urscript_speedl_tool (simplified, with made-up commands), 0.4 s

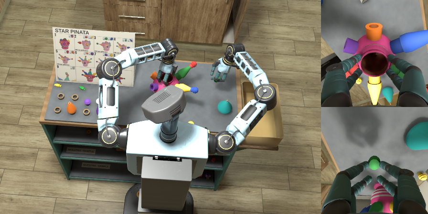R 353 1587 1172, -28 96 -1, 2 0 -100, 20, tips 19 -18 131, 19 18 131, -19 13 129, -19 -13 129. L 92 1529 1120, 0 100 0, 52 0 86, 54, tips 19 35 131, 19 -35 131, -19 -36 131, -19 35 131. Base. Camera 2566, 3 85 52, 100 -4 0

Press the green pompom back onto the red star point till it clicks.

right: speedl(in_tool([-0.052, 0.038, -0.098, -0.02, -0.71, -0.02]), a=5)
right: rq_move(208)
right: set_thumb([0.000, -0.006, 0.001])
right: set_index([0.000, 0.007, -0.001])
right: set_middle([0.000, 0.004, 0.000])
right: set_ring([0.000, -0.006, 0.002])
left: speedl(in_tool([0.001, 0.001, 0.000, 0.00, 0.00, -1.38]), a=5)
left: rq_move(165)
left: set_thumb([0.000, 0.000, 0.000])
left: set_index([0.000, 0.000, 0.000])
left: set_middle([0.000, 0.000, 0.000])
left: set_ring([0.000, 0.000, 0.000])
set_base([0.000, 0.000, 0.000])
